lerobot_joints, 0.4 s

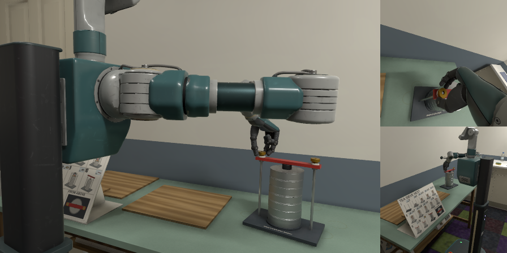R joints 88 67 -86 117 55 -87 82, 529 -285 246, -1 1 -100, 85 -53 -1, 30, tips 15 25 125, 24 69 125, 6 70 125, -10 40 66, -22 39 59. Torso joints 727. Base. Camera -368 -553 416, 84 53 -10, 53 -85 2
{"j1.pos": 88.4, "j2.pos": 67.4, "j3.pos": -85.5, "j4.pos": 116.7, "j5.pos": 54.8, "j6.pos": -87.0, "j7.pos": 81.6, "grip.pos": 31, "thumb_x.pos": 14.9, "thumb_y.pos": 24.5, "thumb_z.pos": 124.5, "index_x.pos": 23.9, "index_y.pos": 69.0, "index_z.pos": 125.4, "middle_x.pos": 6.0, "middle_y.pos": 69.8, "middle_z.pos": 125.2, "ring_x.pos": -9.5, "ring_y.pos": 40.4, "ring_z.pos": 65.9, "little_x.pos": -21.5, "little_y.pos": 39.2, "little_z.pos": 59.3, "t1.pos": 727.5, "forward.pos": 0.0, "left.pos": 0.0, "turn_left.pos": 0.0}

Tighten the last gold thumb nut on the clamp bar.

{"j1.pos": 88.6, "j2.pos": 72.9, "j3.pos": -86.1, "j4.pos": 117.1, "j5.pos": 59.0, "j6.pos": -72.6, "j7.pos": 61.5, "grip.pos": 21, "thumb_x.pos": 15.2, "thumb_y.pos": 26.0, "thumb_z.pos": 123.8, "index_x.pos": 23.9, "index_y.pos": 60.6, "index_z.pos": 125.4, "middle_x.pos": 6.0, "middle_y.pos": 61.3, "middle_z.pos": 125.2, "ring_x.pos": -9.6, "ring_y.pos": 40.2, "ring_z.pos": 65.6, "little_x.pos": -21.3, "little_y.pos": 39.2, "little_z.pos": 59.0, "t1.pos": 728.0, "forward.pos": 0.0, "left.pos": 0.0, "turn_left.pos": 0.0}
